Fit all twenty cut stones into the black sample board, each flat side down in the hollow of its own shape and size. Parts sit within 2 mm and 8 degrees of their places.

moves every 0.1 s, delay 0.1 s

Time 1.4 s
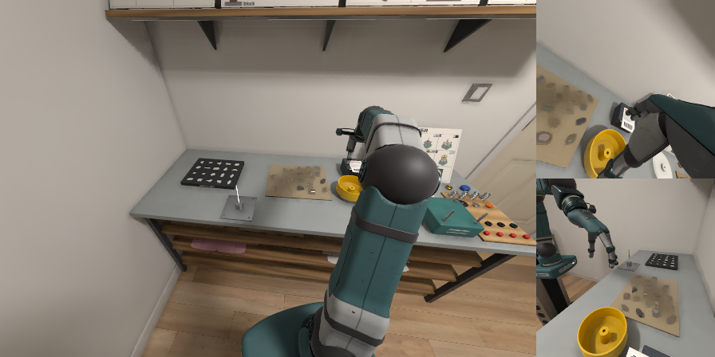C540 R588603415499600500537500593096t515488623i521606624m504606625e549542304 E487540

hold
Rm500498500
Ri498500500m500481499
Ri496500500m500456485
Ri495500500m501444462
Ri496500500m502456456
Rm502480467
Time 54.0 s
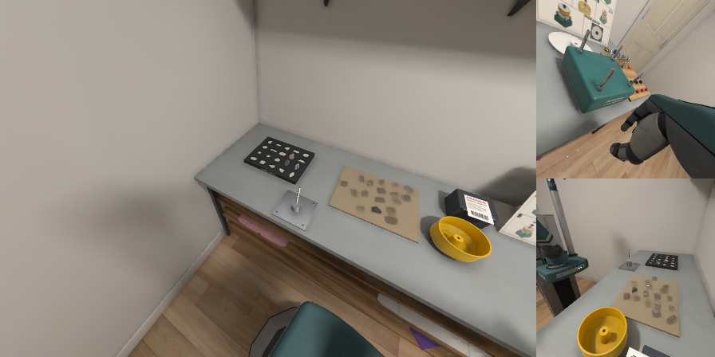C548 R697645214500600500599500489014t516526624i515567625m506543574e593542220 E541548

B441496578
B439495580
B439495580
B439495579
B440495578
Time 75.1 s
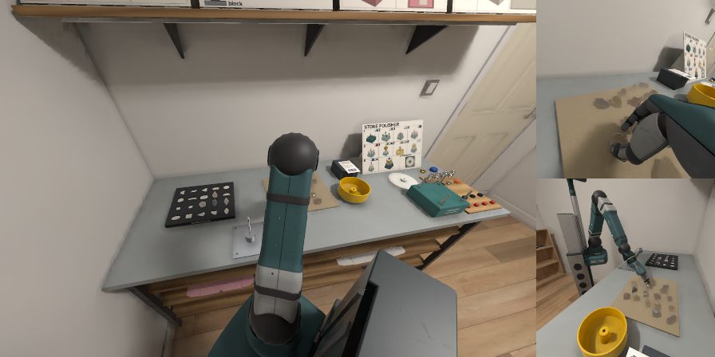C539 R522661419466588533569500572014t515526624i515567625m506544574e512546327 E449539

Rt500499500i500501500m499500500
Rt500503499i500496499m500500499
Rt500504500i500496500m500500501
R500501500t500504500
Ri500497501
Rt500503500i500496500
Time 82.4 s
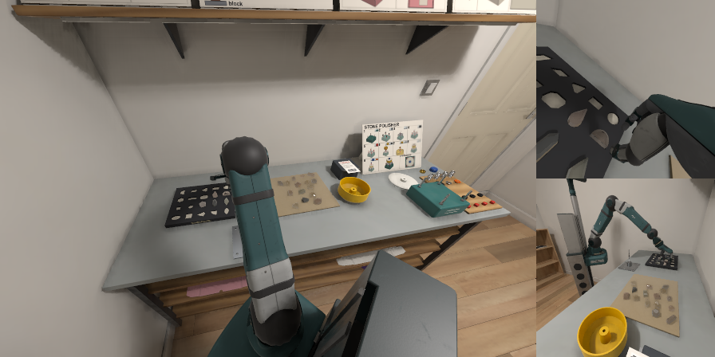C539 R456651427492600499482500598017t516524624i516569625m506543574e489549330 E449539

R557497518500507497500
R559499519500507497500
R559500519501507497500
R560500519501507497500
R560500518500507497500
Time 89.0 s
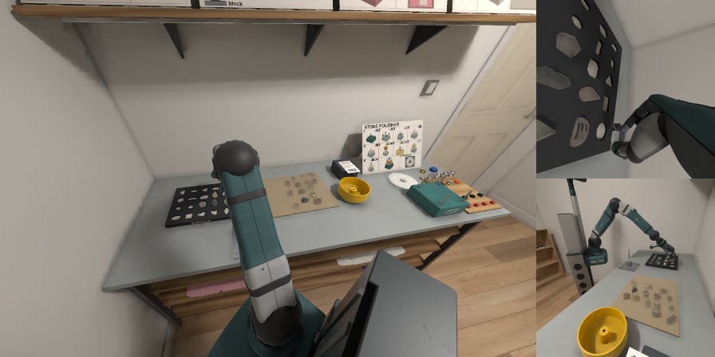C539 R437651435527584547413500549010t515529624i515564625m506545563e480554333 E449539

R437500490498492502500
R438501490499492502500
R441503490499492501500
R448505491499493501500
R463509493499496501500
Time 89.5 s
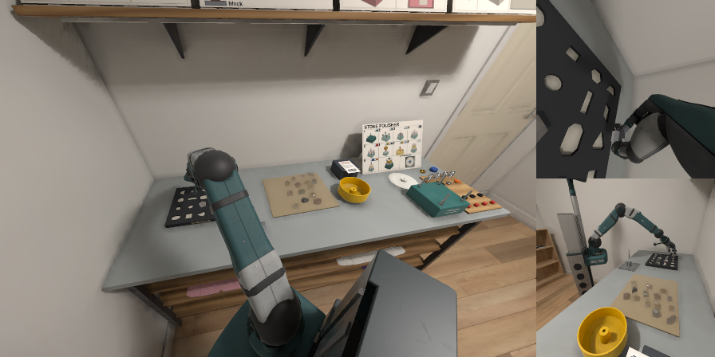C539 R406652431519586548407500536010t515529624i515564625m506545563e467561335 E449539

R478513496499498501500
R489511498
R496507498
R499502499
hold
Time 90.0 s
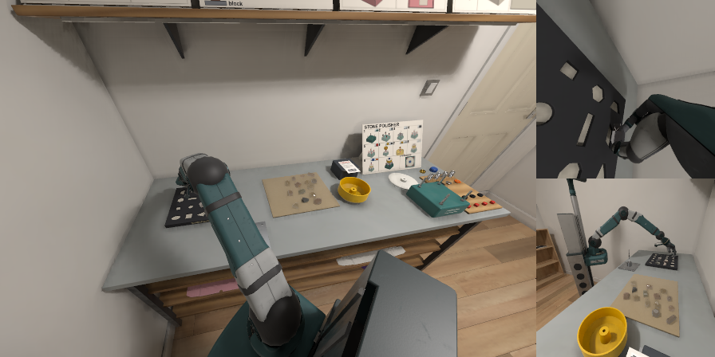C539 R400657430517586547406500534010t515529624i515564625m506545563e464565336 E449539

hold
R500502499501499500500
R500505500
R500505500
R500504500
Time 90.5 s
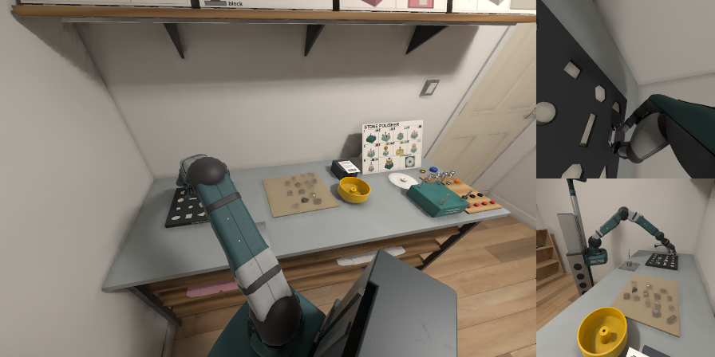C539 R399658430517586548406500534010t515529624i515564625m506545563e463566337 E449539

R501504500
R500504500
R500502500
hold
hold
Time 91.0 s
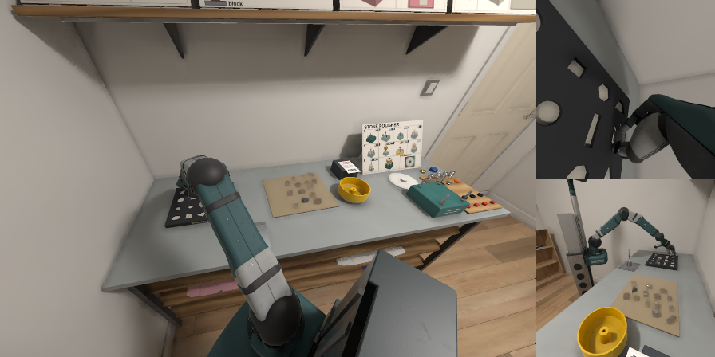C539 R399660430517586548406500534010t515529624i515564625m506545563e463566337 E449539

Rt500506499i501494499
Rt500502500i500498500
R500500500t500499500i500501500
Rt500497500i500503500
Rt500495500i500505500
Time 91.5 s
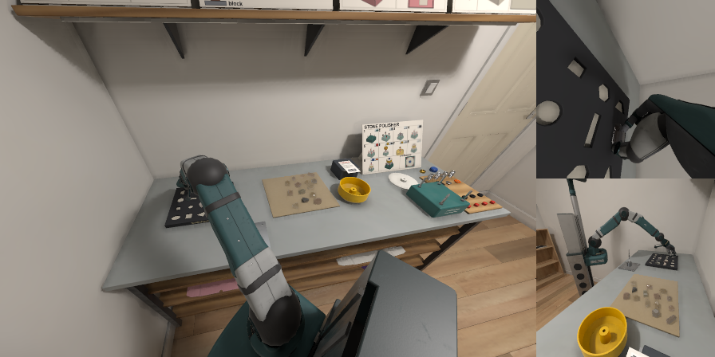C539 R399660430517586548406500534012t515527624i515566626m506545563e463566337 E449539

Rt500491500i500510500m500501503
Rt500493500i500507500m500500506
Rm500500507
Rm500500506
Rm500499505
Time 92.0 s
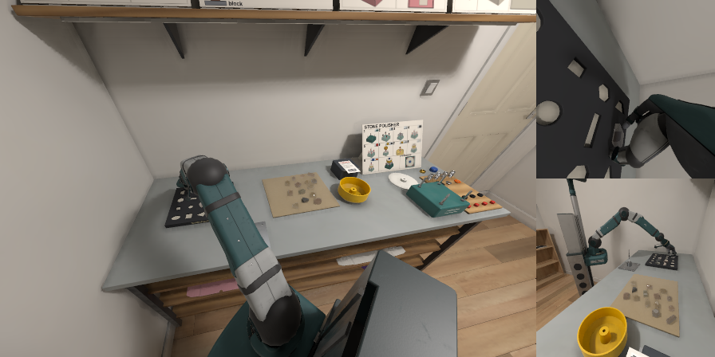C539 R399660430517586548406500534024t515519624i515574626m506545570e463566337 E449539

Rm500500502
Rm500500502
R501498500m500500502
R502490500
R506482501500501500500
R521480503498504500500
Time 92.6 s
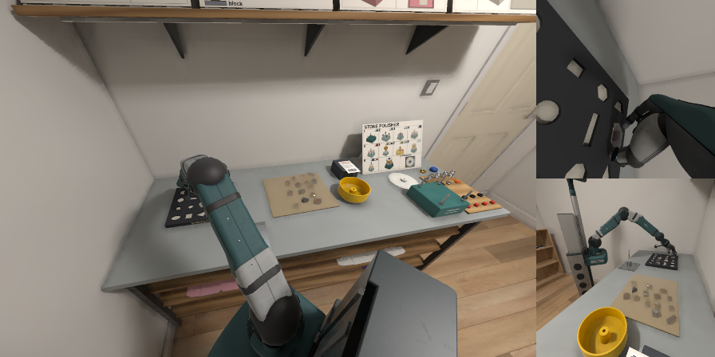C539 R400657430517586548406500534025t515519624i515574626m506544574e464564336 E449539

R538483506497508501500
R551490508496511502500
R557495510495513502500
R560498511495514502500
R562499510496515502500
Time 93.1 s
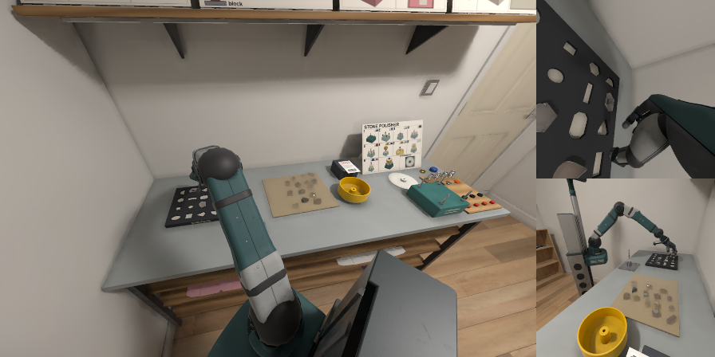C539 R424651433523589539414500551025t515519624i515574626m506544574e476556334 E449539

R562499510496515503500
R562499511496515503500
R562500511496515503500
R562500511496516503500
R563500510496516503500
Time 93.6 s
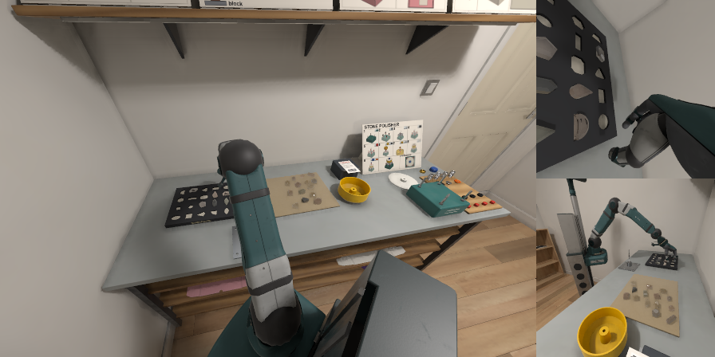C539 R453651436526593527430499571025t515519624i515574626m506544574e486553334 E449539

R563500510497516503500
R563499510498517504500
R564499510498517504500
R564499510497517504500
R563500510498517504500
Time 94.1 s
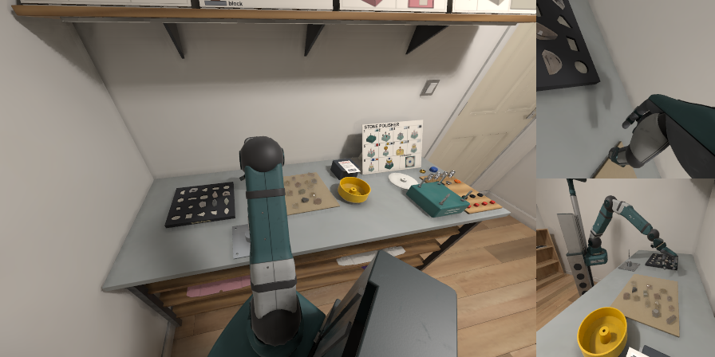C539 R486651441525596513455499589025t515519624i515574626m506544574e497552336 E449539

R564501510499517504500
R563501509499516504500
R558503508499515504500
R551507506499513504500
R537511505500509502500
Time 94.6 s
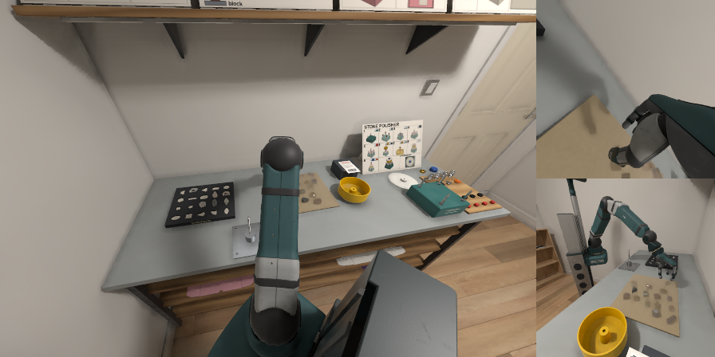C539 R521652445519598502487500599025t515519624i515574626m506544574e511556340 E449539

R522514502500505501500
R510509501
R504503500500501500500
hold
hold
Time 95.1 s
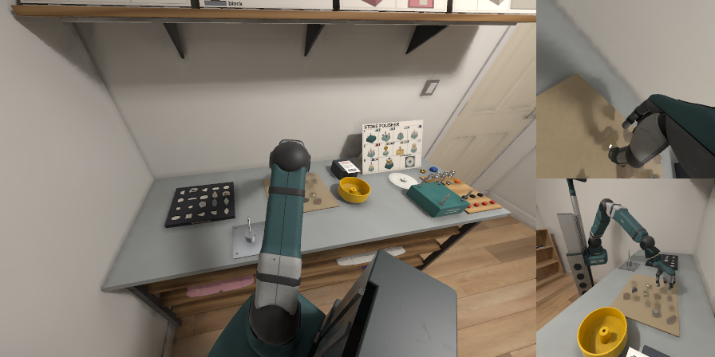C539 R529656446517599500495501600025t515519624i515574626m506544574e513559343 E449539

R500505500t501498500i500502500
R500511500500501501500
R500513500
R500511500t500499500
R500506500
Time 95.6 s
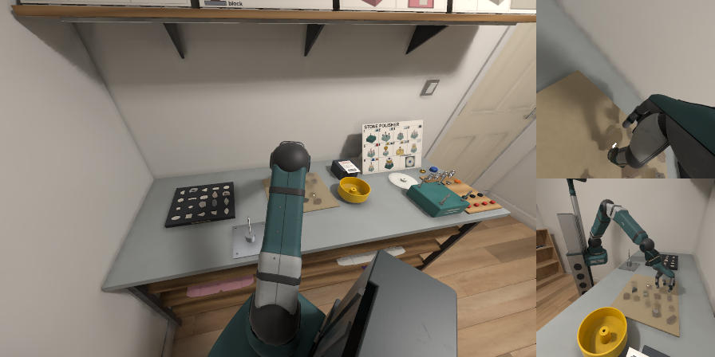C539 R529661446516599500496501600027t515517624i515576626m506544574e513560344 E449539

hold
hold
Rt500505500i500494500
R499500500
Rt500505500i500494500
R500501500t500504500i500494500
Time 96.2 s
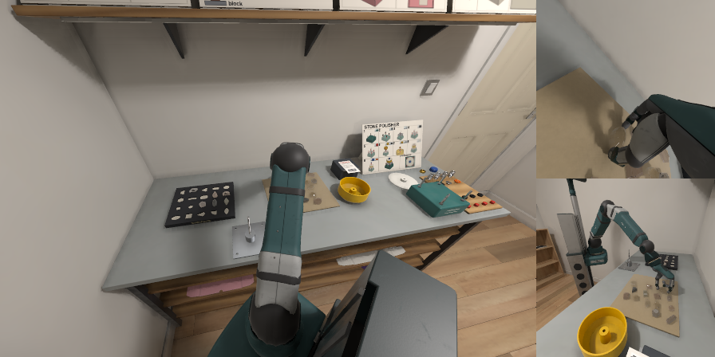C539 R529662446516599500496500600023t515520624i515572626m506544574e513561344 E449539

Rt500501500i500497499
R500500500501495496500m500500499
R499500499501489492500m500500498
R498501499501487490500
R497501499502487489500
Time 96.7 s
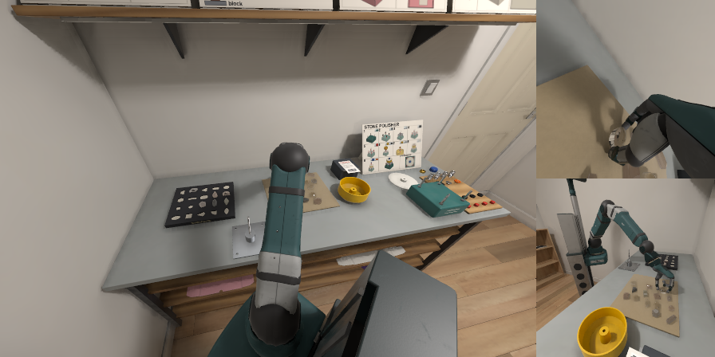C539 R529662446525597504483500599022t515520625i515571625m506544572e513560344 E449539

R498500499503486489500
R498501498504487488500
R498501498504487488500
R498501498504488488500
R499501498505489489500
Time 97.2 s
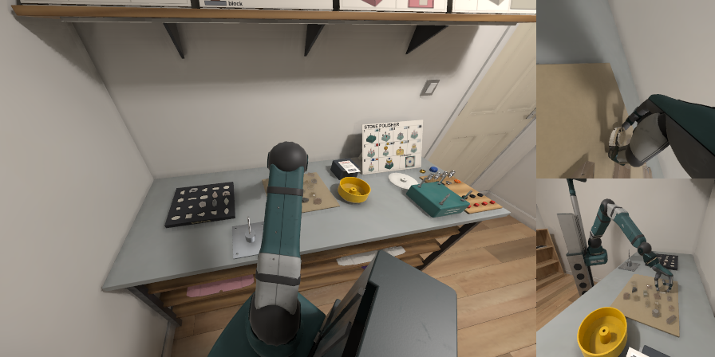C539 R529662446543588519459500591022t515520625i515571625m506544572e511559343 E449539

R499501498506490490500
R499500499504494493500
hold
R500500500
hold
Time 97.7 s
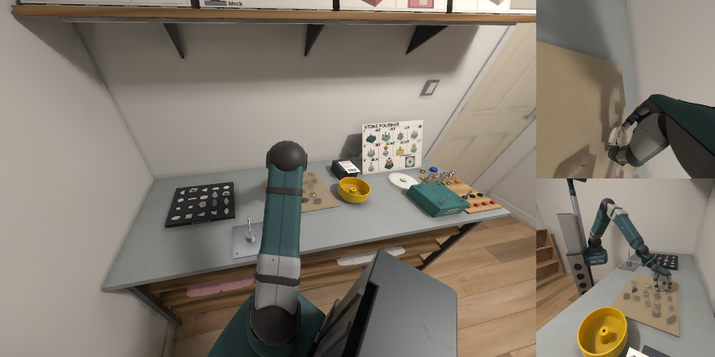C539 R529662446550582528450500587022t515520625i515571625m506544572e511558342 E449539

Rt500501500i500499500
R500501500
Rt500499500i500501500
Rt500497500i500503500
hold
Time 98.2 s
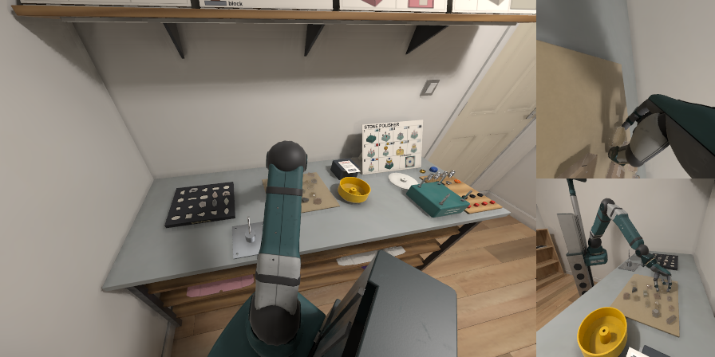C539 R529662446550582528451500587024t515519625i515572625m506544572e511558342 E449539

hold
Rt500499500i500502500m500500501
Rt500501500m500500502
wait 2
R500498500
R500493500499502502500
R500489501497504505500
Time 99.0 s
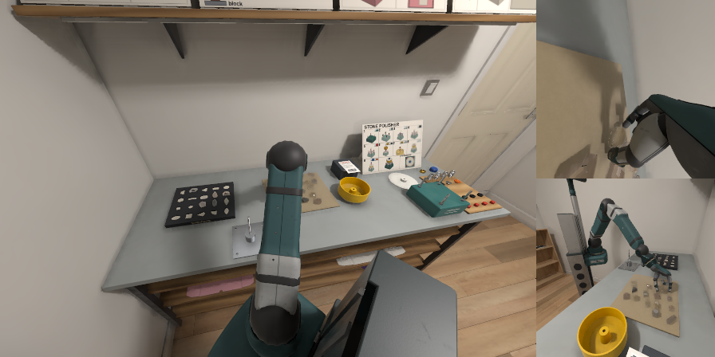C539 R529662446550582528451500587026t515518625i515575625m506544574e511558342 E449539

R501490502495509510500
R502493502493515515500
R503495503493519518500
R504496502494521518500
R504498502496522518500
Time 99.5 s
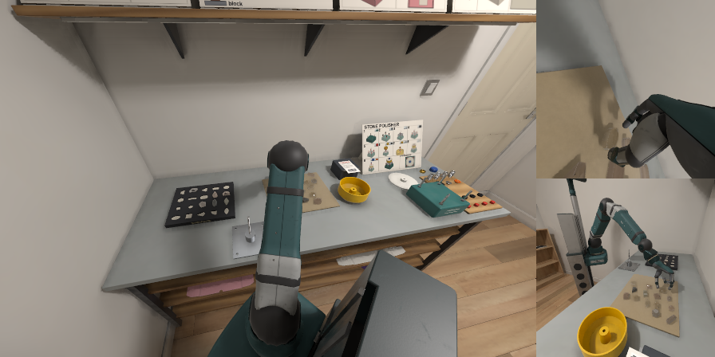C539 R529658446532594508474500597026t515518625i515575625m506544574e512558342 E449539

R503498501498523518500
R503498501500524518500
R504499500501524517500
R504500500502524517500
R504500499504524517500
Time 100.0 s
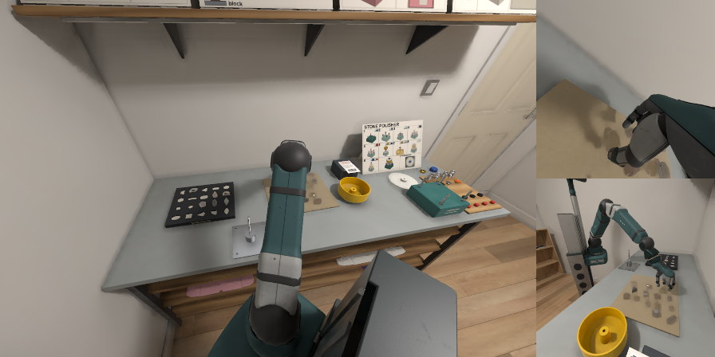C539 R529657446500600500519500598026t515518625i515575625m506544574e514559343 E449539

R503500498506524516500
R503500498508523516500
R503501498509523516500
R503502497511522516500
R503503496513521516500
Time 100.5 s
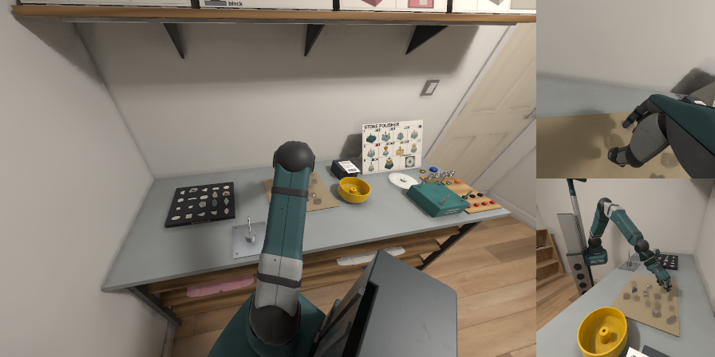C539 R530657446473594520559500581026t515518625i515575625m506544574e515557340 E449539

R502504496515519516500
R501505496516517515500
R501507497515513513500
R501510498511508508500
R501512499506504504500
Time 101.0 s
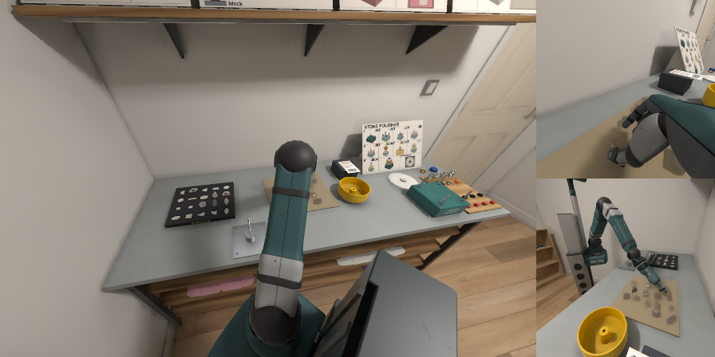C539 R530659446461576552580500560026t515518625i515575625m506544574e516557340 E449539

R500508499502502502500
hold
hold
R500500500t500506500i500495500
hold
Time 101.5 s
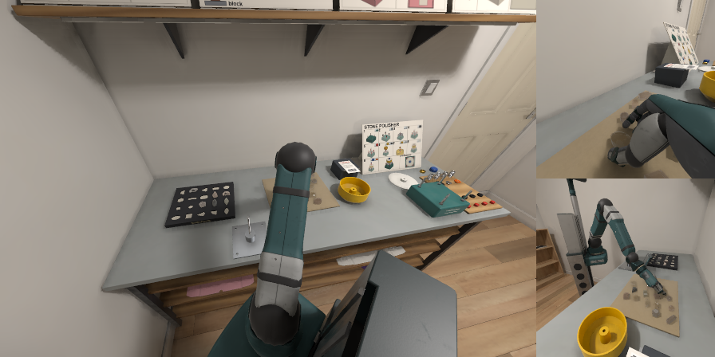C539 R530662446460572557582500557026t515518625i515575625m506544574e516559342 E449539

R500501500t500506500i500495500
Rt500505500i500495500
Rt500505500i500495500
Rt500505500i500495500
Rt500505500i500495500
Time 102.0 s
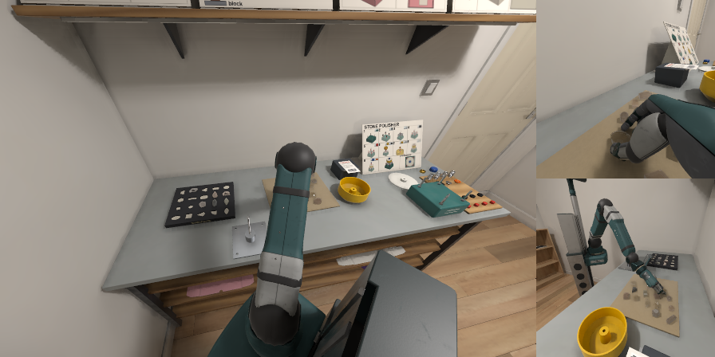C539 R530662446460572557582500557012t515528625i515567625m506544574e516559342 E449539

Rt500505500i500495500
Rt500502499i500498499
Rt500502499i500498499m500500499
R500499500498499498500m500500498
R500499501494496496500m500500497
R499498502491493493500
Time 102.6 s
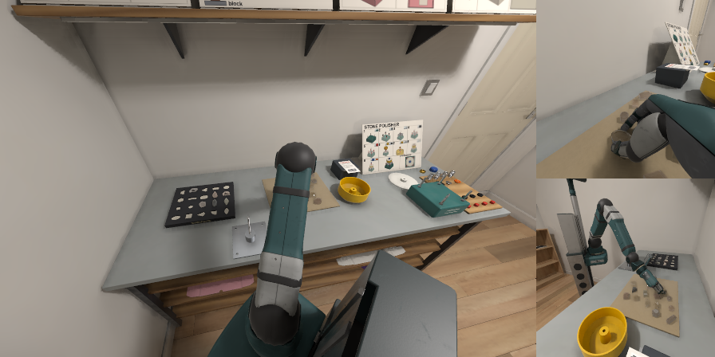C539 R530662445461574555581500558011t515529624i515565625m506544573e516559342 E449539

R499498502491492492500
R500498502491492492500
R500498502491491492500
R499498502491490492500
R499499502492490492500
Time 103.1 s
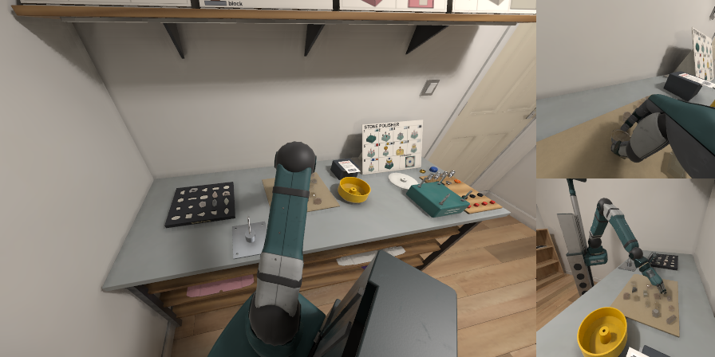C539 R530662446466588533570500571010t515529624i515565625m506544571e516558342 E449539

R499499502493490492500
R499499502494490492500
R499499501495492494500
hold
hold
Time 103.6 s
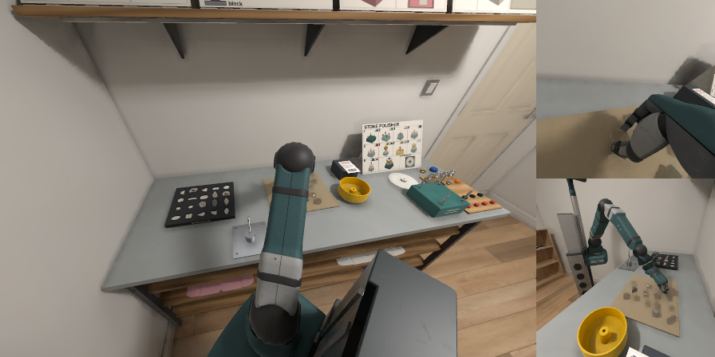C539 R530662446473594519559500581010t515529624i515565625m506544571e516559342 E449539

hold
R500489500t500506499i501494499m500500499
R496479498500499500500t500508498i501492498m500500497
R481475491501497500500
R465479484501495501500t501508498i501492498m500500497
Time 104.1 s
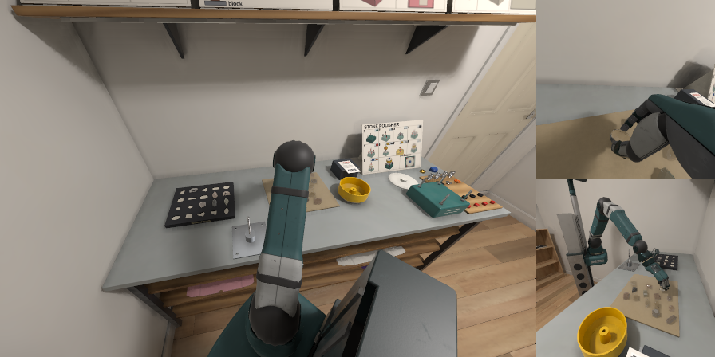C539 R528656445473594519558500582009t515530624i515564625m507544569e515557340 E449539

R452486478500494501500m500500497
R445493475500492501500m500500497
R441497474500491501500
R441499475500491502500m500500497
R440500474500490502500
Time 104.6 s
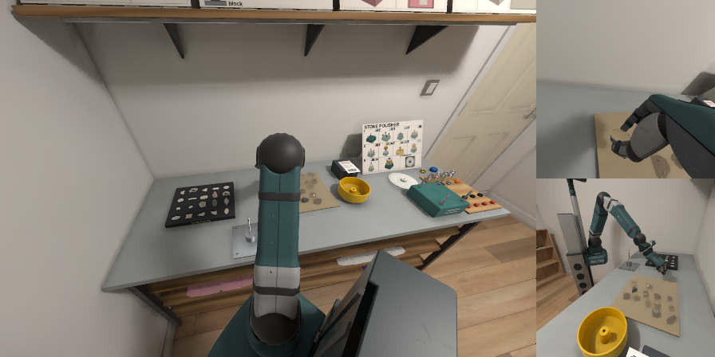C539 R501651433469594516546500589009t515530624i515564625m507544565e506547330 E449539

R439500474500490502500
R438500474500489502500
R439501474500489502500
R439500473500489502500
R439500473500488502500
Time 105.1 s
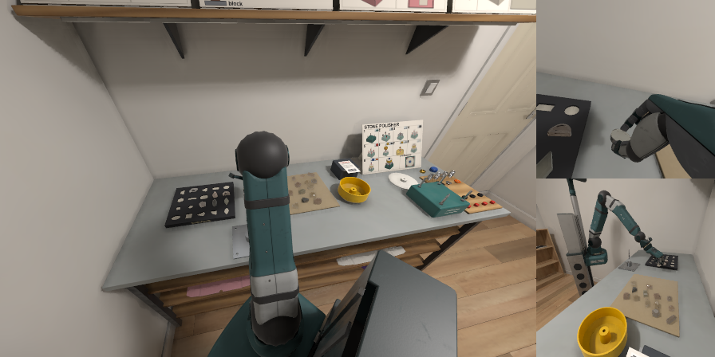C539 R467651417463592510526500596009t515530624i515564625m507544563e495542321 E449539

R438500474500488502500
R438500474500488502500
R438500473500488502500
R438500473500488502500
R438500473500488502500
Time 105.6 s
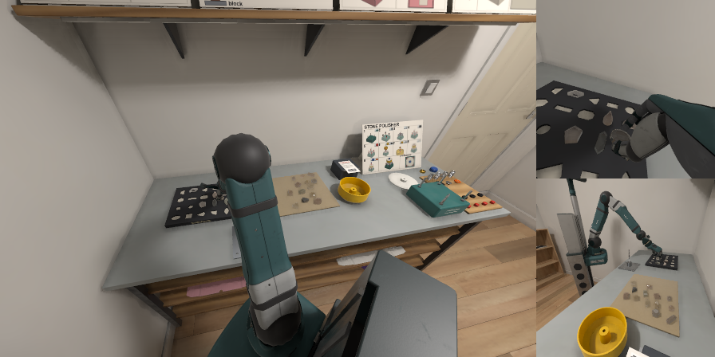C539 R435651404460591502504500600009t515530624i515564625m507544563e486542317 E449539

R438500472500488502500
R439501472500488502500
R439501473499489502500
R442503474499490502500
R449505477500491502500
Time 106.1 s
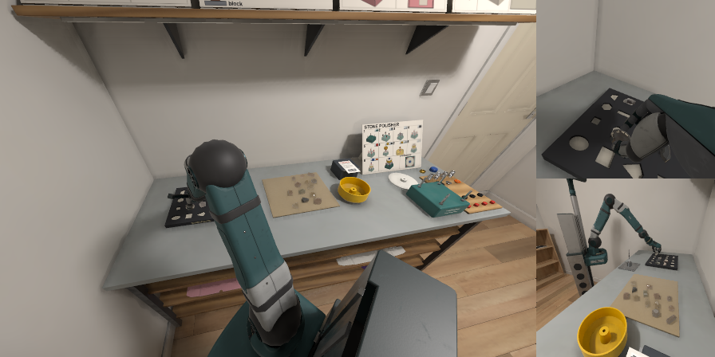C539 R407651391458591493485500599009t515530624i515564625m507544563e478544316 E449539

R463510483500493501500
R477513489500496501500
R488511495
R496507497
hold
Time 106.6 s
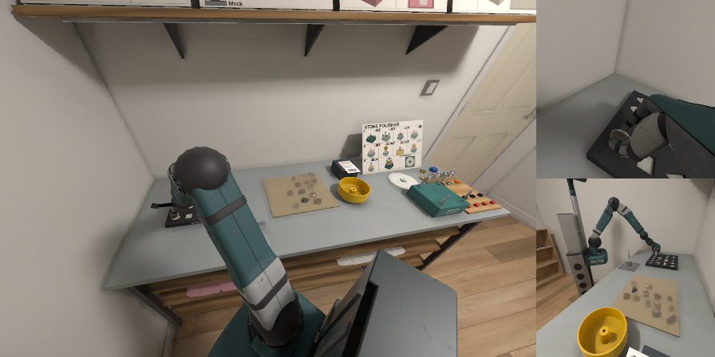C539 R393656385457590490477500597009t515530624i515564625m507544563e469548318 E449539

hold
hold
R500503501500501501500
R500506501
R500506501499501501500
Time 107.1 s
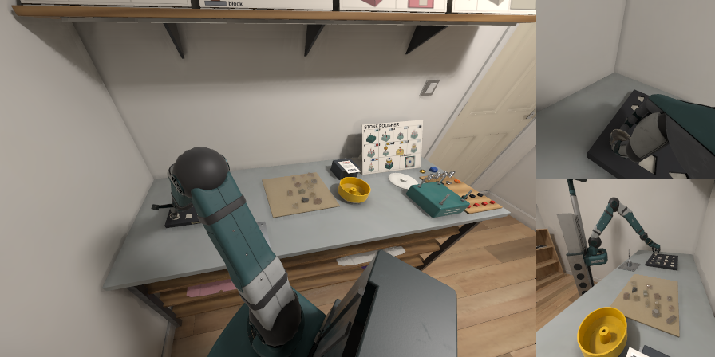C539 R393658385456589490477500597009t515530624i515564625m507544563e468549319 E449539

R500504500
R501503500500500500500
R501503500
hold
hold
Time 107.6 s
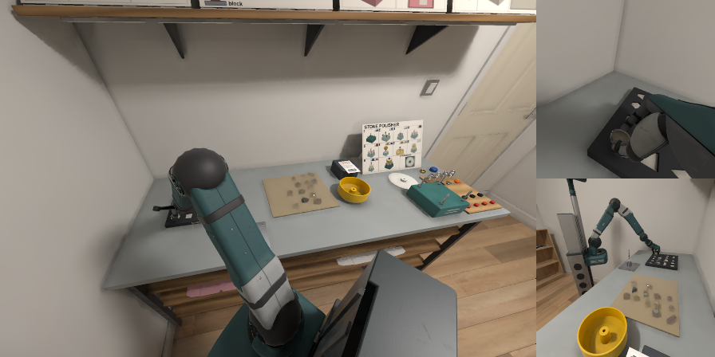C539 R393659385456589490478500598009t515530624i515564625m507544563e468550319 E449539

R500501500t501506499i501494499m500501499
Rt500502500i500498500m500501500
Rt500499500i500501500m500499500
R500498500t500496500i500503500m500499501
R500490500t500494500i500505500
R503479501500500499500t500493500i500506500m500500505
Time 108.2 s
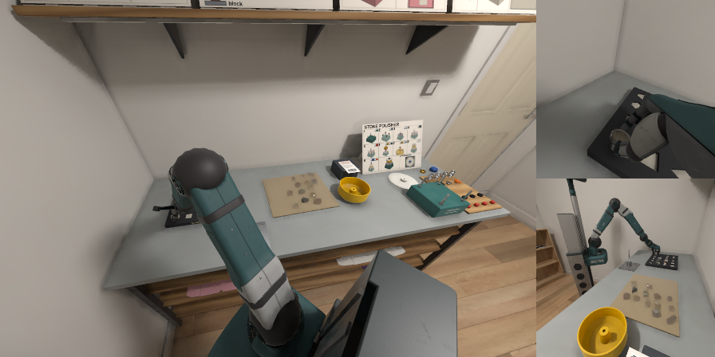C539 R394659385456589490478500598012t515528624i515567626m507544563e468549318 E449539

R516470502501499496500t500495500i500504500m500500506
R530467504502498493500m500499507
R545473506503497490500m500500506
R555483507503496487500
R559490508504495486500m499501503
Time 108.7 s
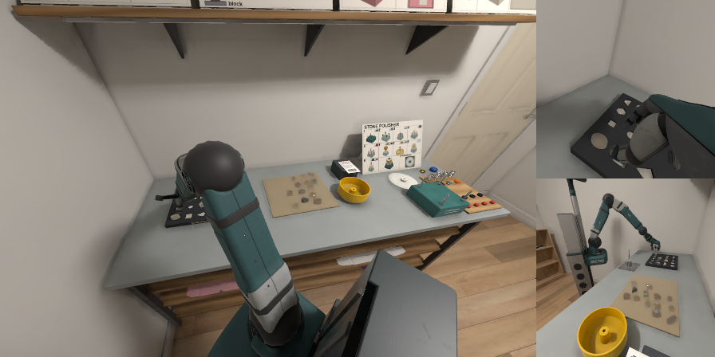C539 R406645387465593491475500597020t515522624i515572626m507543571e478542312 E449539

R561495509504494486500
R563499509504494485500
R563500509505493485500m500500501
R564500509505493486500
R564501509505493486500
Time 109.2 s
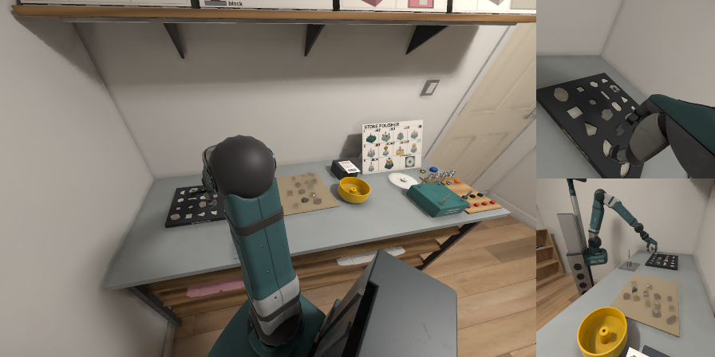C539 R439643390490599497465500594021t515522624i515572626m506544574e491537305 E449539

R565501510506494486500
R565501510506494486500
R565501509506495486500
R565501508507496486500
R566501508507497486500
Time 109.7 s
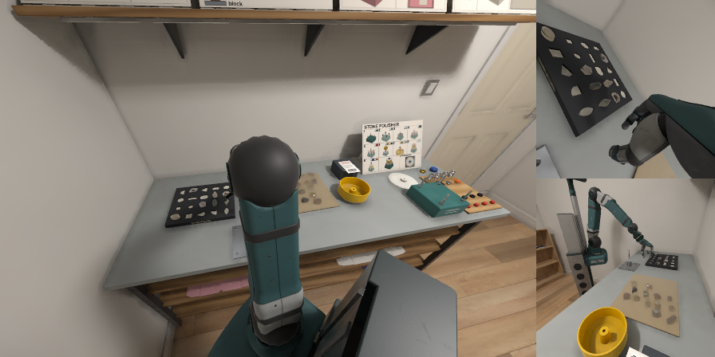C539 R476643395517598509454500589021t515522624i515572626m506544574e499535299 E449539

R567501508507498486500
R566501509507499487500
R566503508507501487500
R567506508508501487500
R565510507507502486500
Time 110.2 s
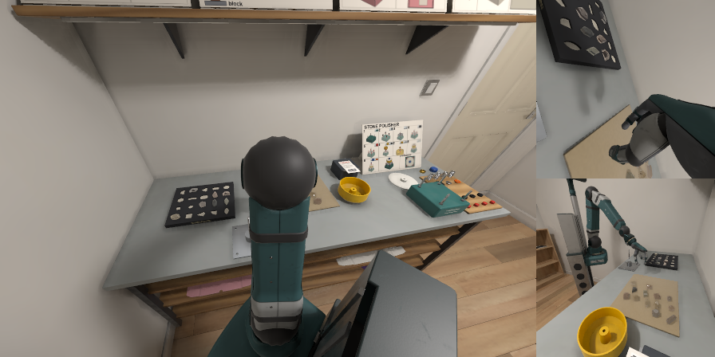C539 R510644399539589522452500588021t515522624i515572626m506544574e504535301 E449539

R559518506506502488500
R549524505505503490500
R533526503504502493500
R518523501
R508514500501500498500
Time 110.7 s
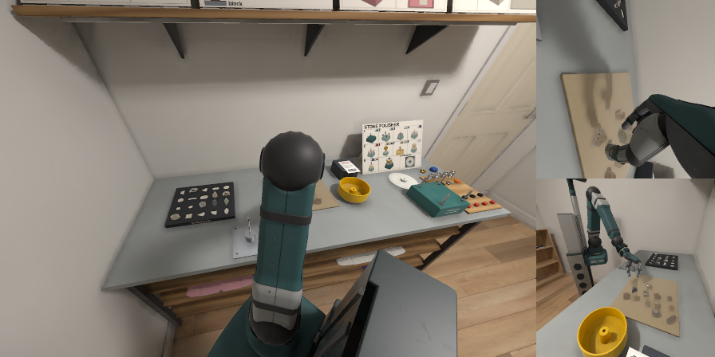C539 R534654402555579527455500589021t515522624i515572626m506544574e510539314 E449539

R503505500
hold
hold
R500507500500501501500
R500512500499501501500
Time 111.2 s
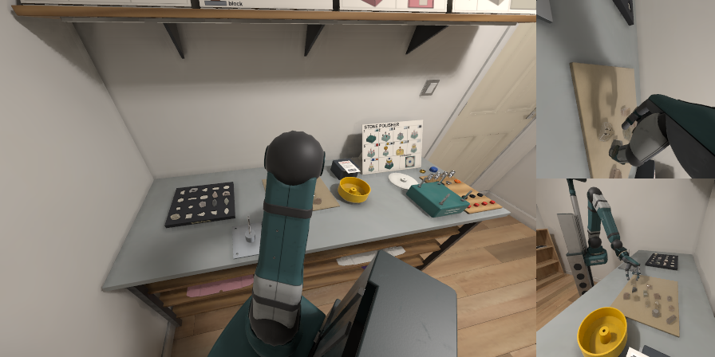C539 R535656402556578528455500590021t515522624i515572626m506544574e511540316 E449539

R500514500499501501500
R500512500
hold
R500502500
hold
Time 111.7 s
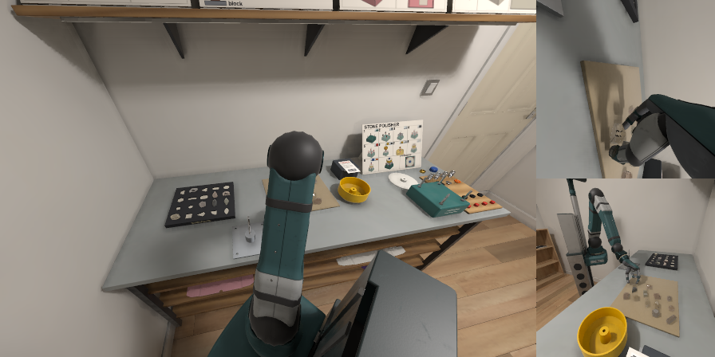C539 R535662402555579526456500590021t515522624i515572626m506544574e512542320 E449539

hold
Rt500505500i500494500
hold
Rt500505500i500494500
Rt500505500i500494500
Rt500502499i500496499m500500499
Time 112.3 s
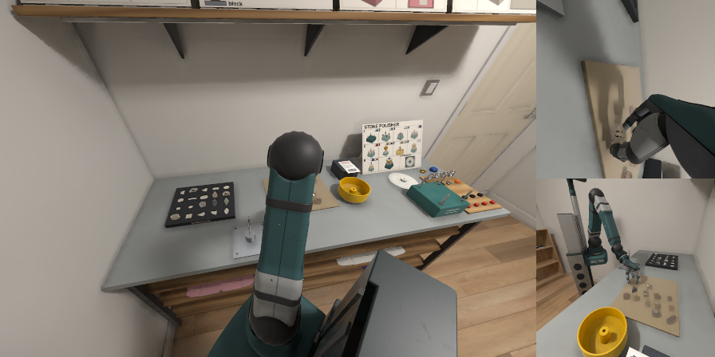C539 R535662402555579526456500590014t515526625i515567626m506544574e512542320 E449539

Rm500500498
R500500501499501501500
R500500501497505506500i500498499m500500498
R501499501496509510500m500500498
R501499501495511512500
